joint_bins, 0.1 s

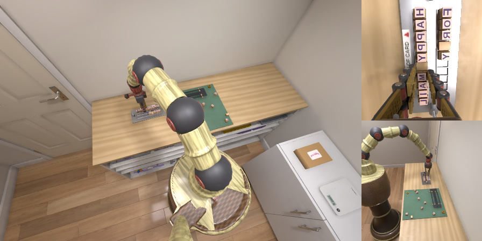R joints 3 49 29 64 2 41 107, 707 -25 44, -5 2 -100, -93 36 5, 21. Torso joints 402. Base. Camera 33 150 1015, 38 -30 -88, -62 -79 0

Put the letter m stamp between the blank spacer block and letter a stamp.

128 127 129 129 127 126 129 32 128 128 128 128
